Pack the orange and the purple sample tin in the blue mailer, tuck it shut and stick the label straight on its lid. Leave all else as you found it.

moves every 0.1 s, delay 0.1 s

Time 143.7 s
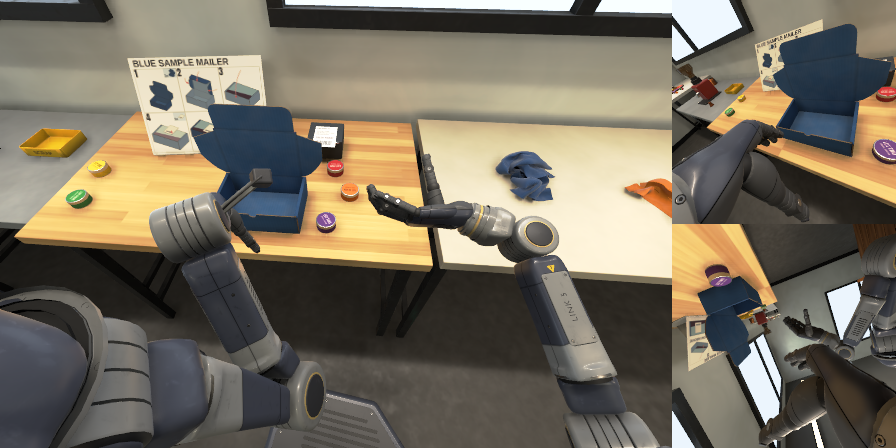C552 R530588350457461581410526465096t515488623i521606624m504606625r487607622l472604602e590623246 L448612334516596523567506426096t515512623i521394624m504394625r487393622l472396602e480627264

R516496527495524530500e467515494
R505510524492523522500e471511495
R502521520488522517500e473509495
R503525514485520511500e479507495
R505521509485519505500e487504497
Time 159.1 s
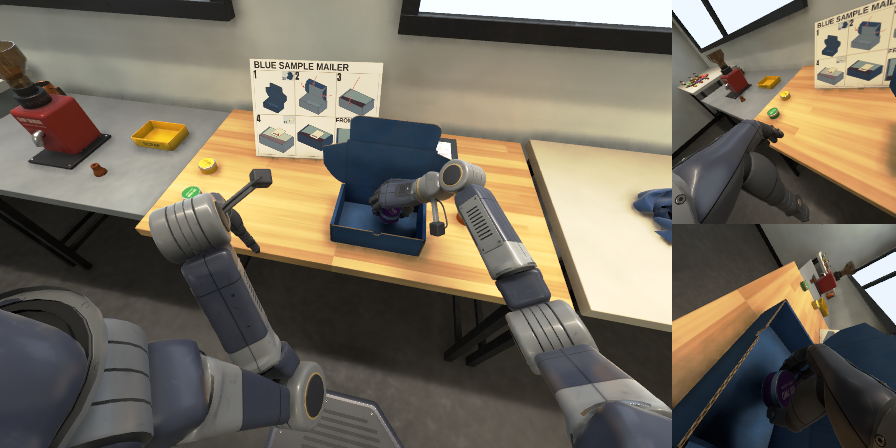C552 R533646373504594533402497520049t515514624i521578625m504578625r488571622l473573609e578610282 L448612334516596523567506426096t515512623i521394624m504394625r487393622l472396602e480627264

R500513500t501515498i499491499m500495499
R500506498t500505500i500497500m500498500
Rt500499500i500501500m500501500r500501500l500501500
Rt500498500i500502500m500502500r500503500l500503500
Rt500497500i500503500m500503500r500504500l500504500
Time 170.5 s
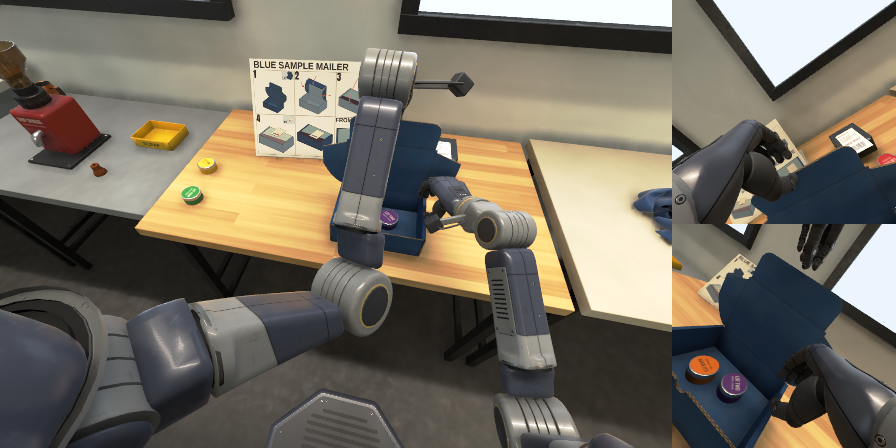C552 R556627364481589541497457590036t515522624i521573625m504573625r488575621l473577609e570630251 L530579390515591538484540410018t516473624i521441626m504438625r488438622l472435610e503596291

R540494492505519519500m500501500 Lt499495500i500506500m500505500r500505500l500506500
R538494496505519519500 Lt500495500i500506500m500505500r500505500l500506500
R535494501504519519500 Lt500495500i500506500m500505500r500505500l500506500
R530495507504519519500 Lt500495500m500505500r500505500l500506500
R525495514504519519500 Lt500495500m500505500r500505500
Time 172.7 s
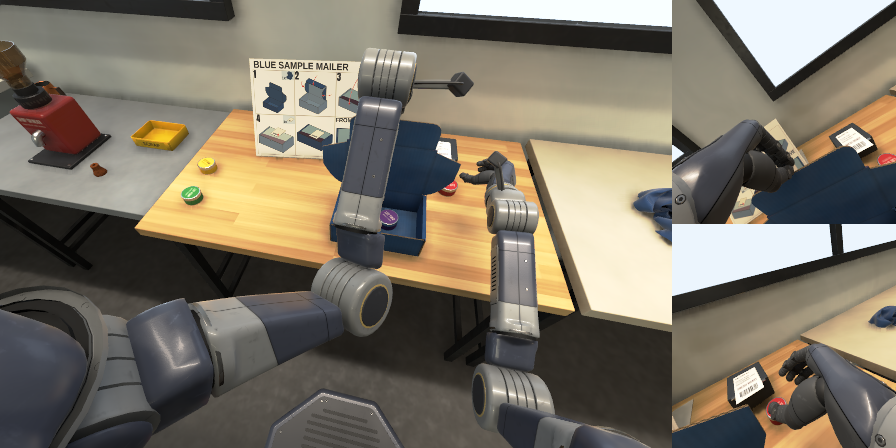C552 R584619387468554578586482547040t515519624i521574625m504574625r488575621l473577609e564627262 L530579389515591538484540410000t514461624i521452625m504450625r488449622l472447610e503596291

L499499499
L498502499
L498508499
L498511498
L498509496
L497506491
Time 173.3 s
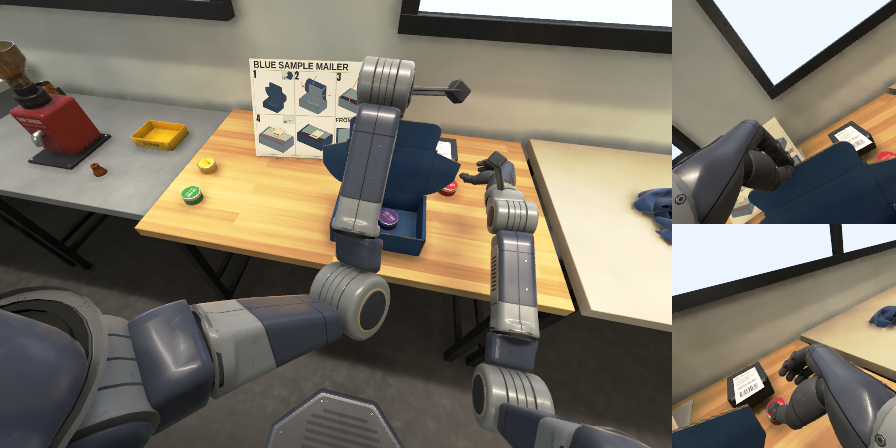C552 R584619387468554578586482547040t515519624i521574625m504574625r488575621l473577609e564627262 L529583389515591538484540410000t514461624i521452625m504450625r488449622l472447610e502599290

L495506484t501496498
L495508480t502484494i500508496m500505499r500504500l500505500e500511487
L495510481t504472487i499515493m500508497e500511486
L495513484t505467483i497517491m501509496
L496516487
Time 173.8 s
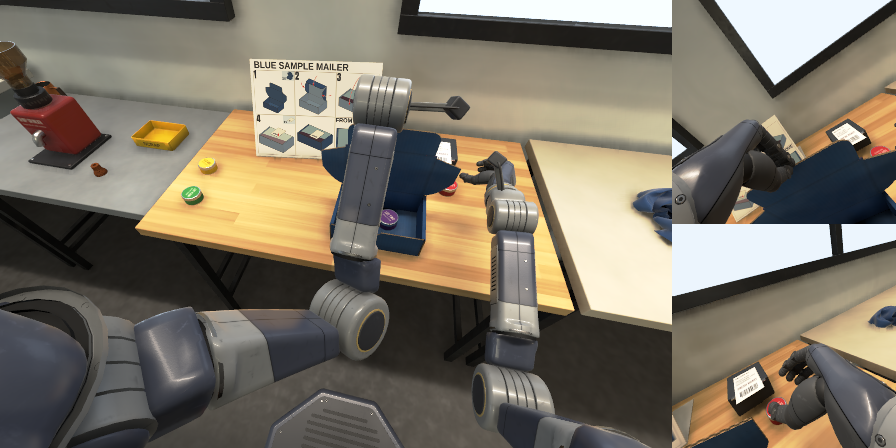C552 R584619387468554578586482547040t515519624i521574625m504574625r488575621l473577609e565627263 L528583381515591540484542411000t513458623i520453625m504452624r488452622l472451610e502604284

L496519489t506470485i499518491r501505497
L498521490l500498500
R500500501 L498525492t505472486m498508497r501504498l500500499
L499531495t505474487i498517491r501503498
L499533496t505473487
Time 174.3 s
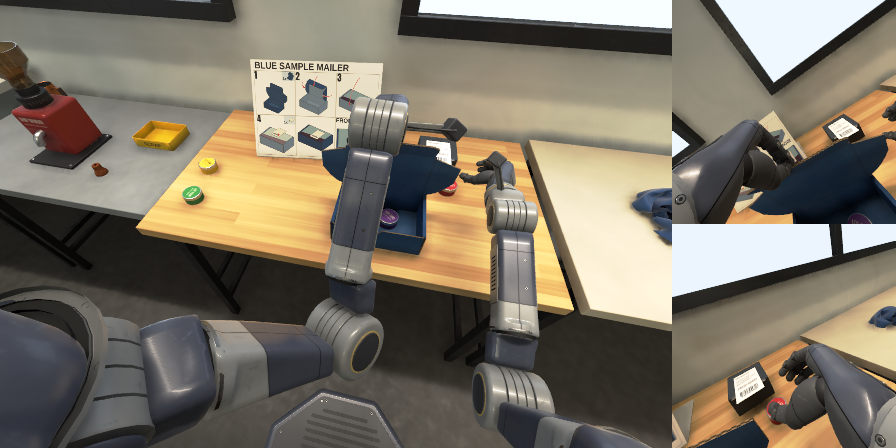C551 R584619388468554578586482547040t515519624i521574625m504574625r488575621l473577609e565627264 L527588376515591539484541410000t514457623i521452625m506451625r488453621l472451609e500609281

L498533495499500500500i498517492
L498532497t506477490i498514494m501508497r500499500
L499530502t505481492i499510495m501505497r499496501l500496501
L500526506t503493497i499503498m501501499r499495501
L500520508t503495498i498502499m501500499r499496501
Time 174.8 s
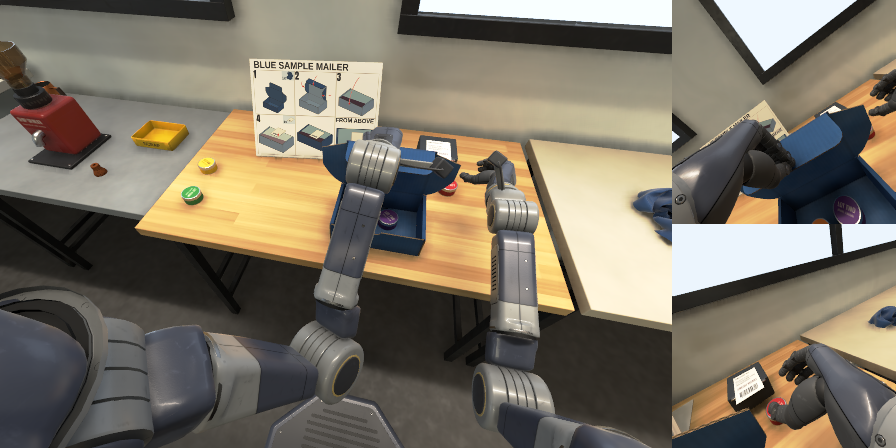C552 R584619387468554578586482547040t515519624i521574625m504574625r488575621l473577609e565627263 L527604374515591538484540410000t513455623i523453625m503452625r488454620l472451609e493617274

L499509504t505478490i497513494m501506497r500501500
L497495497t505476488r500501500
L497480492t505476488i498515493m501507496r501502499
L497468492t506476488i499516493e514486505
L499462498t505479490i498514493e519480511
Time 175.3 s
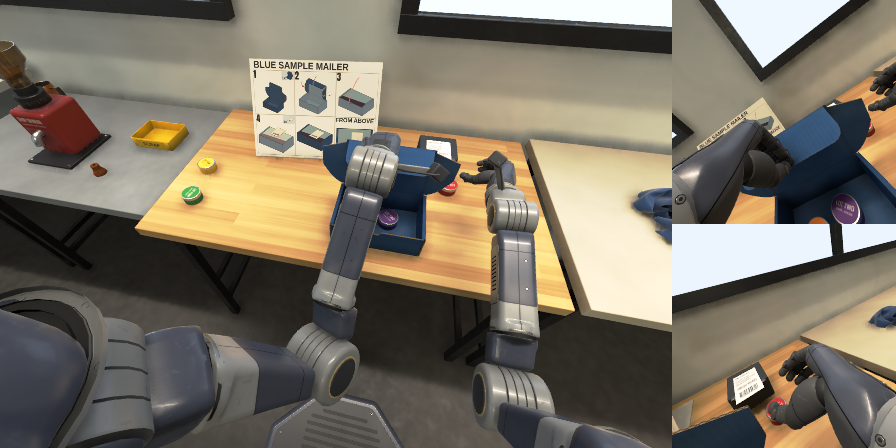C552 R584619387468554578586482547040t515519624i521574625m504574625r488575621l473577609e565627263 L526603374515591538484540410000t513453622i522450625m504450625r488452620l472448610e494616275

L501460505t503488494i498508496m500504498r500499501e519475517
L495470508500499498500t502492496i499505498m499502499r499496501l500497500
L484488506500497495500t501507500i500494501m499491501r499491501l499492500
L470502504500495491500t500523502i501481502m498480501r499480502l499483500
L458507504500493487500t501527502i502477501m500478501r500478501l499481500
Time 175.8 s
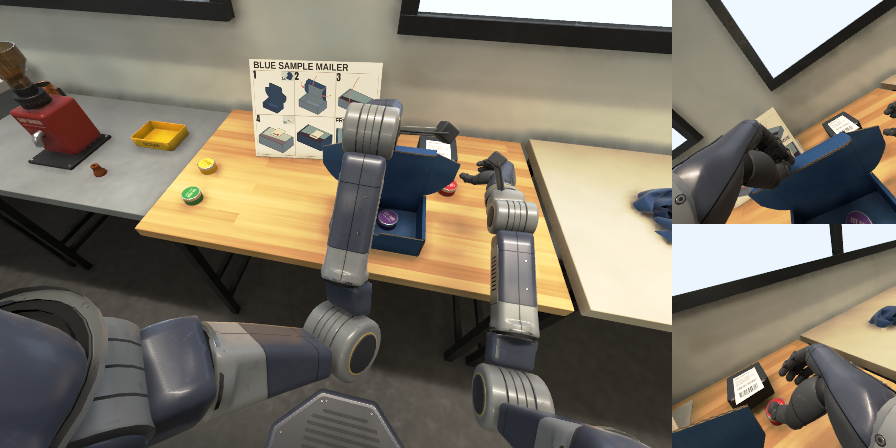C552 R584619387468554578586482547040t515519624i521574625m504574625r488575621l473577609e564627262 L522590376518591538488541409000t513456622i522447626m503445626r488446621l471442610e498611279

L451509506500491485500t500522501i500484500m501485500l501485500
L448510507500490484500t500510500i499491499m501493499r500492499l501491499
L447510507500490484500t500503500i498496499l501496499e487511499
L447510507500491484500e489509501
L449510507500491484500t501500500
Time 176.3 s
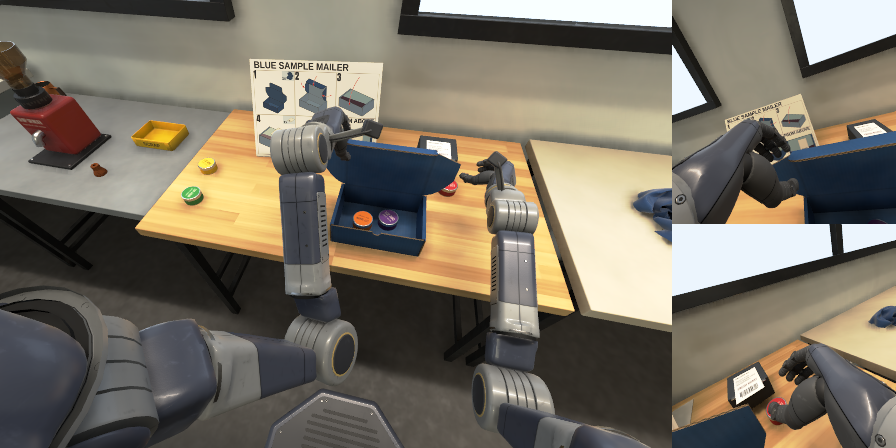C552 R584619387468554578586482548040t515519624i521574625m504574625r488575621l473577609e565627263 L496595380536582543516540410041t514481624i522425626m503425625r487426621l472423609e490618279

L451511508500490484500t501499501i499501500m501501500
L456514512499490483500
L464518517500490483500
L476524524500490484500
L488529531500490485500
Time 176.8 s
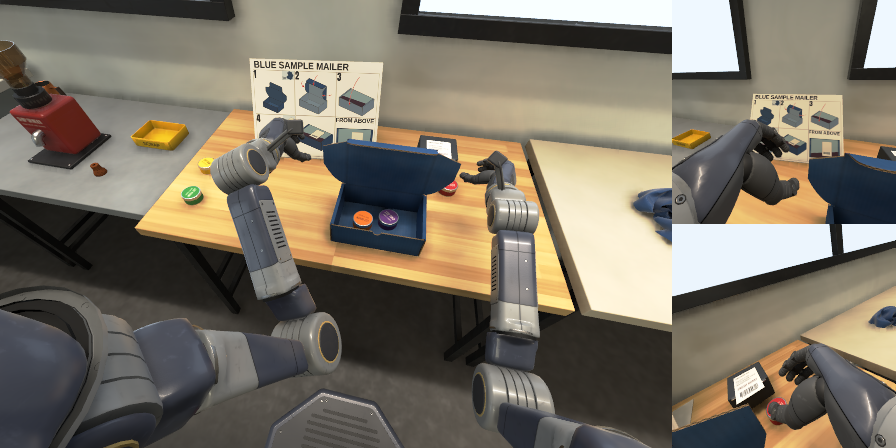C552 R584619387468554578586482547040t515519624i521574625m504574625r488575621l473577609e565627263 L474602387552568551543531415040t515481625i521426626m504426625r487425621l472423609e485620280

L499531535500491486500e506493507
L509531535500492488500
L514526530500494490500
L512518522500496493500
L507510513
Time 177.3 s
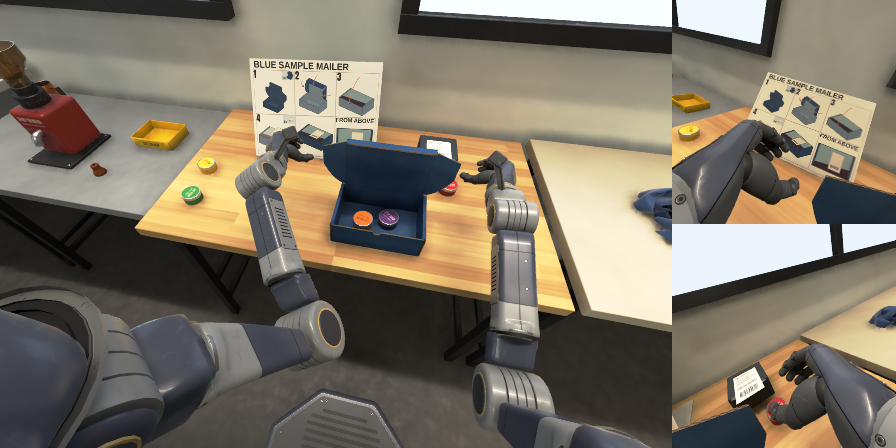C552 R584619387468554578586482547040t515519624i521574625m504574625r488575621l473577609e565627263 L475617404559556558560519422040t515480625i521426626m504426625r487425621l472423609e487617284

L504503504500499499500
hold
L500499499
hold
R496499500 L503499499
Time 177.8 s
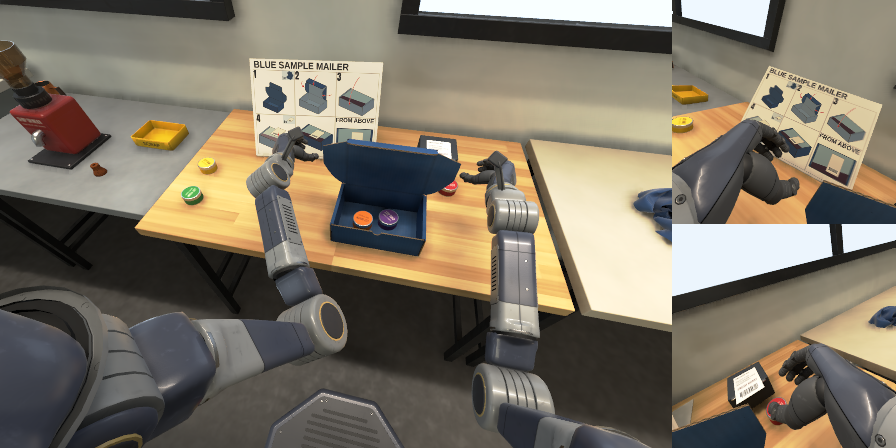C552 R584619387468554578586482547040t515519624i521574625m504574625r488575621l473577609e565627263 L477619408559554559562517423040t515480625i521426626m504426625r487425621l472423609e487616285

R490499501e501498502 L510499497
R488499502 L513499497
R490499501 L511499497
R491500499 L508500496
R494501496 L503501494
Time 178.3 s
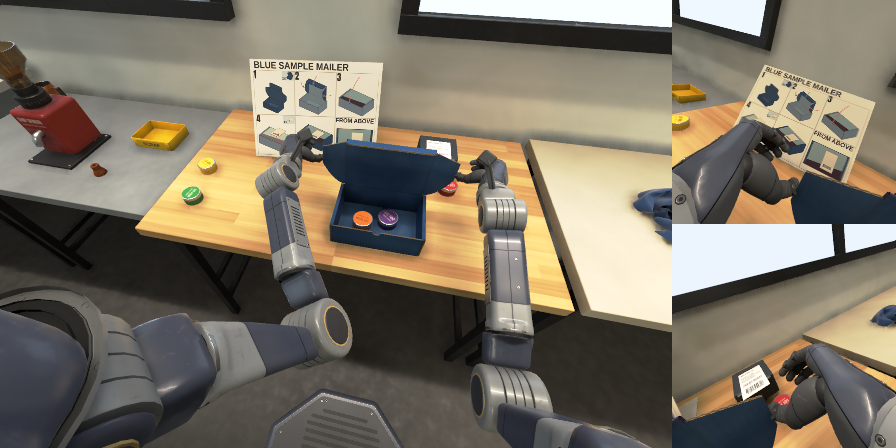C552 R580619388469554578586482547039t515520624i521574625m504574625r488575621l473577609e564627263 L482619407559554560562517423038t514479625i521426626m504426625r487425621l472423609e489616283

R494502493 L501503491t501503500
R494503489 L500503488
R492503487500499499500t500495500 L501502486501501500500t501505500
R491501488500497499500t501494501 L503501486501503501500t501506500
R488501488501494498500t501492501 L505501484502506502500t501508501
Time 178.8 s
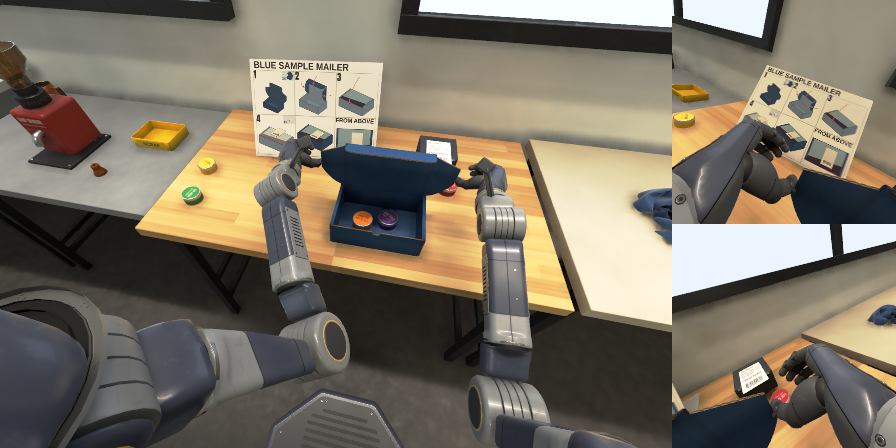C552 R578620383468554578586481548035t514524624i521574625m504574625r488575621l473577609e563629259 L482620402559554560561518423035t514476624i521426626m504426625r487425621l472423609e489618279

R485500486502491497500t502491501 L507500481503510502500t502509501
R480499486502489497500t502490501 L512499480503512501500t502510501
R476499489502488497500t503490501 L517498482503512501500t503510501
R478499495501488497500t503492501 L518498487502512503500
R483498501498488495500 L516498494500512506500t503505500
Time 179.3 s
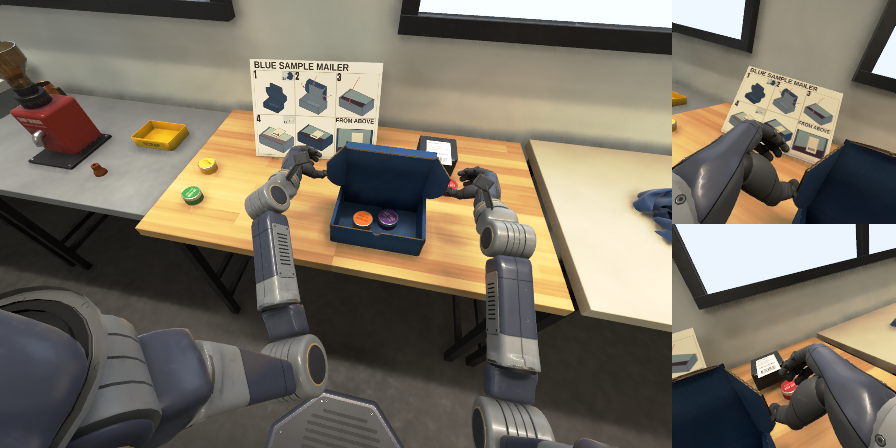C552 R568620377456554571573475564043t515516625i521574625m504574625r488575621l473577609e564631252 L488620392568554549543524413043t515484625i521426626m504426625r487425621l472423609e480626273

R486497505495488493500 L514497499499512507500
R487498506495486493500t502498500 L514497500498514508500t502502500
R488498506496484494500t502499500 L513498500499516507500t502500500
R490498505497484494500t502500500 L511498501500516506500
R491499504498484495500t502501500 L510498501501516505500t502499500e500490523
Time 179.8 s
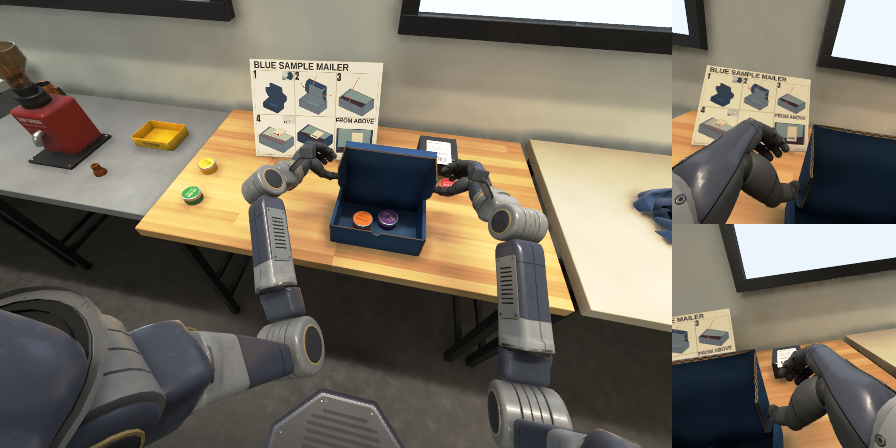C552 R562619379447564555552473581044t515516625i521574625m504574625r488575621l473577609e570628257 L495619392571564531518526405044t515485624i521426626m504426625r487425621l472423609e479624280

R492499505499483496500 L509499501501517505500t502498500
R493499505499483496500t502501500 L509499501501517504500
R492498504500483495500 L508499501501517504500t502498501
R492498503501483496500t502501500 L507499501502517504500
R493499503501483496500t502501500 L506499500503516503500t502498500
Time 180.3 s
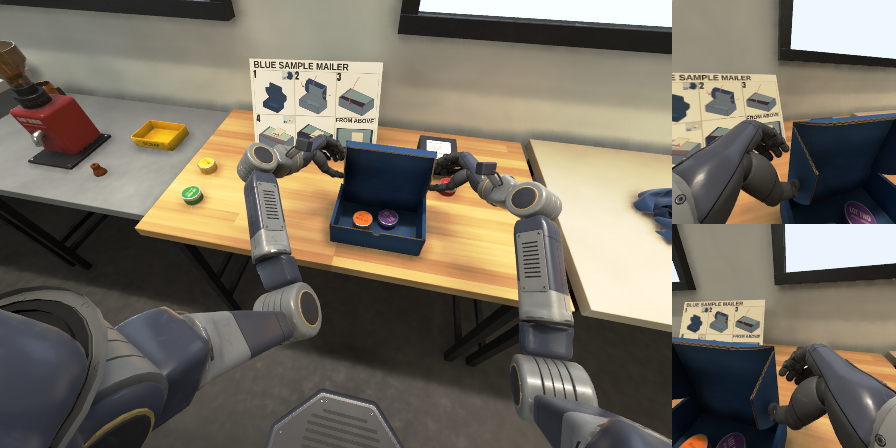C552 R557619381438571534518471594042t515518624i521574625m504574625r488575621l473577609e579621267 L500619392571571507480529406041t515482625i521426626m504426625r487425621l472423609e476617294

R493499503501483496500t502501500 L507498500503516503500t502498500
R492498503501483496500t502502500 L507498500503517503500t502498500
R493498502501484496500 L506498500503516503500
R494498502501486496500 L505499499502514503500
R495499501501490497500 L504499499502510502500t501498500
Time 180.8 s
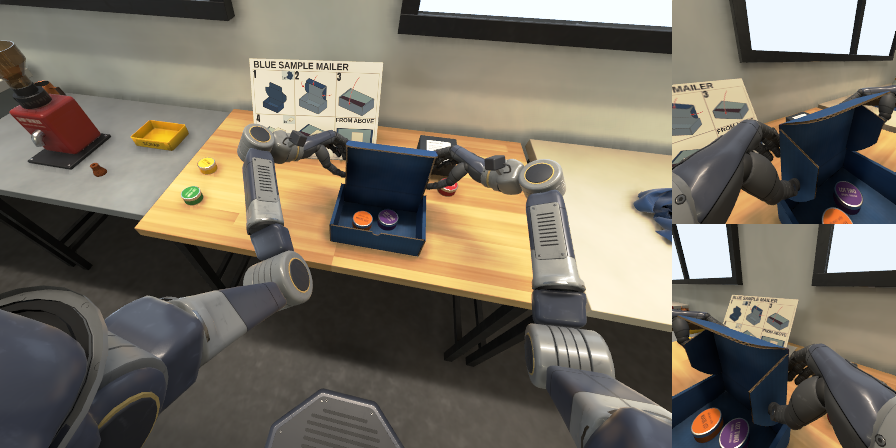C552 R554619382436575515486470594041t515518624i521574625m504574625r488575621l473577609e583612276 L503619392566575489452531418041t515481625i521426626m504426625r487425621l472423609e472609305

R497499500e504492506 L502499499501505501500
Rt501502500 Lt501498499
hold
Rt501502500 Lt501498499
Rt502502500
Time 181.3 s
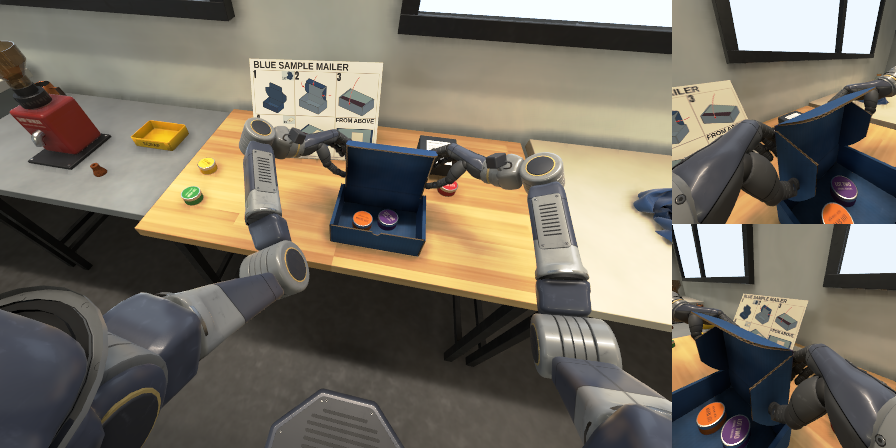C552 R554619382436576513482469593040t515519624i521574625m504574625r488575621l473577609e584610278 L504619392564576487447531421040t515481624i521426626m504426625r487425621l472423609e471608306

R498501496502500500500 L499501496502500499500t502498500
R495505491505499500500 L498505490504500498500
R493508487507499501500 L497508486506500497500
R494510486508499501500 L496509485507501496500
R496510487509500501500t501501500 L497510487508500495500
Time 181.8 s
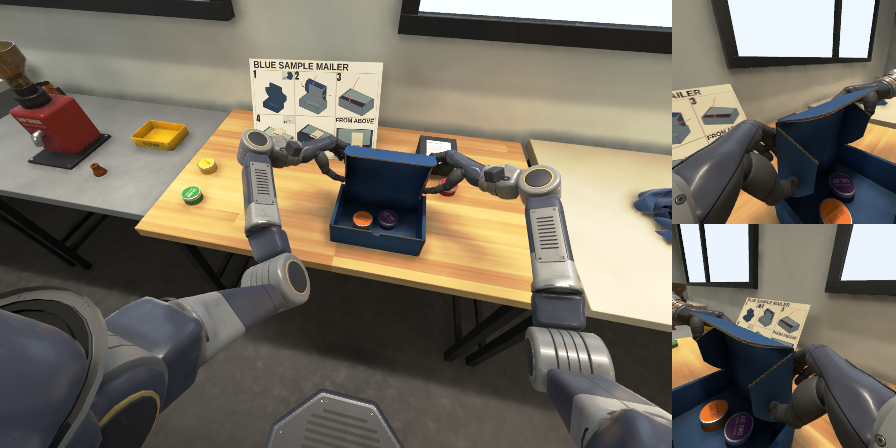C552 R552621378435574519481461590039t516520624i521574625m504574625r488575621l473577609e582616272 L503621387567574493448539424039t515479624i521425626m504426625r487425621l472423609e471613301

R497510488510500501500 L497510488508500495500t501500501
R497511488509500501500 L498511488508500495500i500502499
R498511489509501501500 L497511489508499495500t501501501
R499511490509501501500t500499500i500498500 L497511491508499496500
R501511491509501501500 L495511492508500496500t500501500i500503500
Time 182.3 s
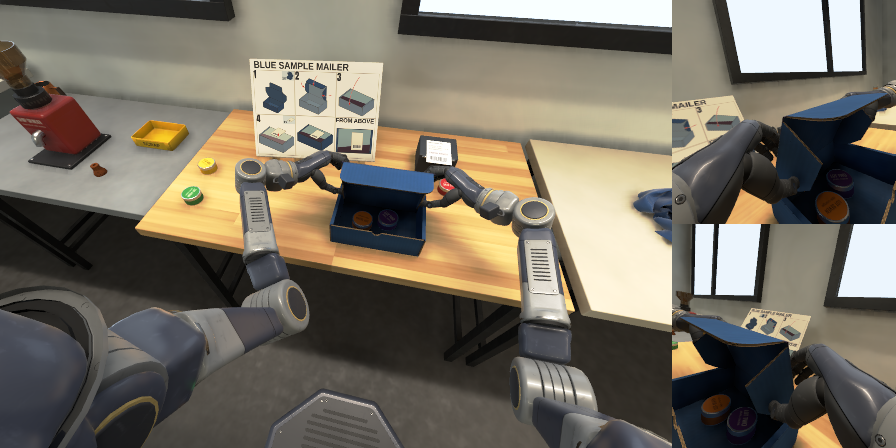C552 R551626373434569531483446583039t516521624i521576625m504574625r488575621l473577609e578623264 L502626383573568504453554430039t516479625i521424625m504426625r487425621l472423609e471619293

R502511492509500500500 L494511493507500496500t500501500
R503510493508500500500i500497500 L494511495506499496500i500504500
R503509494506500501500 L495508497505499497500t501509500i500497500m500493500r500493500l501493500
R503508496505498502500i500496500 Lt501510500i500495500
R502508497503497502500 L497495500t501510499i500495499m500494500l500495500
